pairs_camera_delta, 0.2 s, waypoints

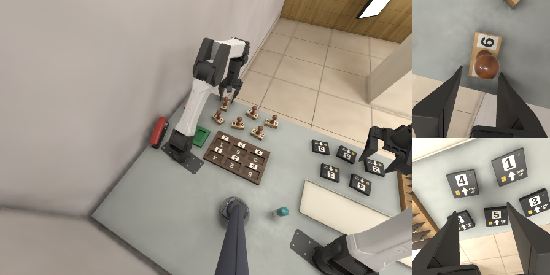R 574 93 537, 0 55 83, -84 -45 30, 75. L 106 -194 825, -7 68 73, -93 -31 19, 56. Camera 1430, 0 -52 -86

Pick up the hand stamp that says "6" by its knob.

L: position x=+0 y=+4 z=+6 rotation rx=-1.2 ry=-0.3 rz=+0.3
